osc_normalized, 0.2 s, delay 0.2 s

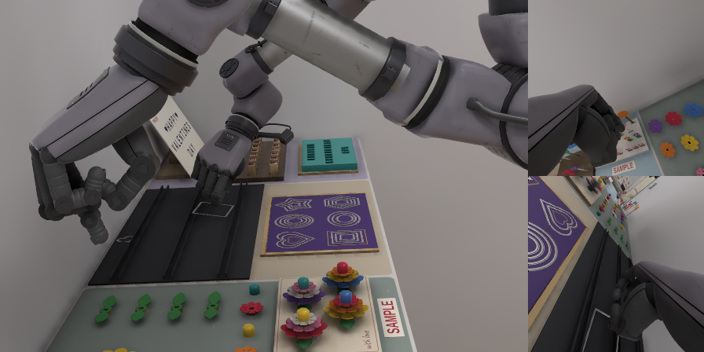R 275 -483 31, 35 -8 -93, 45 89 9, 0, tips 15 36 108, 22 56 109, 5 44 75, -11 40 66, -27 38 59. L 394 281 283, 0 0 -100, -100 0 0, 0, tips 21 -44 80, 20 -47 125, 5 -44 74, -11 -40 66, -27 -37 59. Base. Camera 315 870 500, -9 -95 -30, -99 12 -7

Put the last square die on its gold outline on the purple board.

[0.008, -0.003, -0.005, 0.000, 0.000, 0.000, 1.00, 0.000, 0.000, 0.000, 0.000, 0.000, 0.000, 0.000, 0.000, 0.000, 0.000, 0.000, 0.000, 0.000, 0.000, 0.000, 0.000, 0.000, 0.000, 0.000, 0.000, 0.000, 1.00, 0.000, 0.000, 0.000, 0.000, 0.000, 0.000, 0.000, 0.000, 0.000, 0.000, 0.000, 0.000, 0.000, 0.000, 0.000, 0.000, 0.000, 0.000]
